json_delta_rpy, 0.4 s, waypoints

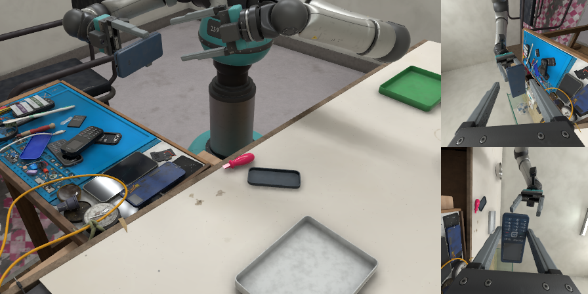R 403 74 249, -7 100 -2, 1 3 100, 55. L 359 150 276, 44 -85 -28, -3 30 -95, 66. Camera 912 733 606, -60 -52 -61, -65 76 0

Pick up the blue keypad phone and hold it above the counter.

{"right": {"position": {"x": -12.2, "y": -13.2, "z": 18.1}, "rotation": {"roll": 10.0, "pitch": 0.4, "yaw": 0.7}, "grip": 0.57}, "left": {"position": {"x": 16.3, "y": -26.8, "z": 4.3}, "rotation": {"roll": -7.7, "pitch": -0.5, "yaw": 0.3}}}
